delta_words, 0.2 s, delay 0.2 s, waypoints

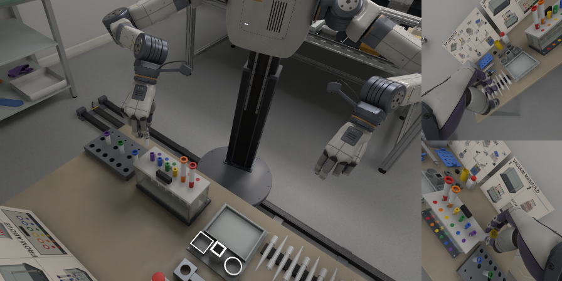R -133 572 591, 0 100 0, -24 0 -97, 6, tips 16 37 124, 24 57 125, 6 59 125, -10 42 56, -22 42 51. L 344 551 471, 0 100 0, 67 0 74, 16, tips 15 -31 124, 24 -62 125, 7 -63 125, -10 -40 66, -21 -39 59. Camera 1593, 6 71 70, 100 -9 0

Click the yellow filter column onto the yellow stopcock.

R right 77 up 5 near 61 tipaway 0 close 6t501514495i499493497m500492497r500500500l500500500 L up 1 tipaway 0 close 1t500500500i500500500m500501500l500500500
